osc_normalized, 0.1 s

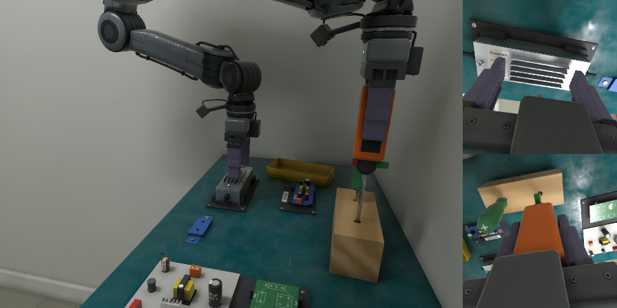R 236 -294 227, 1 0 -100, -76 -65 0, 46. L 205 20 73, 0 0 -100, -71 -70 0, 87. Base. Camera -185 -580 326, 50 81 -30, 86 -52 2

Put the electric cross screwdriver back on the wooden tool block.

[0.002, 0.000, -0.024, 0.000, 0.000, 0.000, 0.23, 0.000, 0.002, -0.031, 0.000, 0.000, 0.000, -0.85, 0.000, 0.000, 0.000]
